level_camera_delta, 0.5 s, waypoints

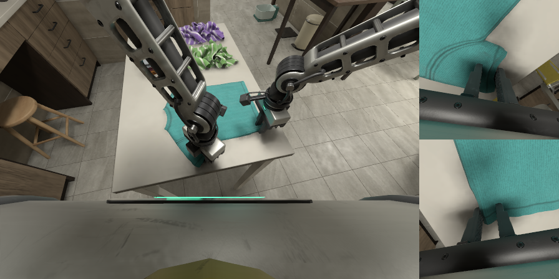R 180 414 272, 0 100 1, -21 -1 98, 23. L -16 414 168, 0 100 1, 69 1 -73, 24. Base. Head 0 62. Camera 1268, 0 88 47, 100 0 0

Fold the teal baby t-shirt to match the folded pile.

R502502498499500500496 L501504499499500499495 B500500500
